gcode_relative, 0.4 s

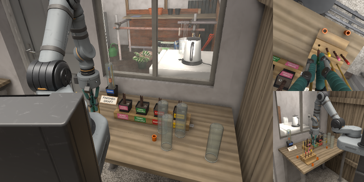R 460 61 180, 1 3 -100, -79 61 1, 9. Base. Camera -339 -234 723, 87 8 -48, 6 -100 -5

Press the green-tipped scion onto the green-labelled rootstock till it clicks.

G91 G1 X31.1 Y-45.4 Z61.6 A-0.5 B-0.1 C-0.9 S0.3
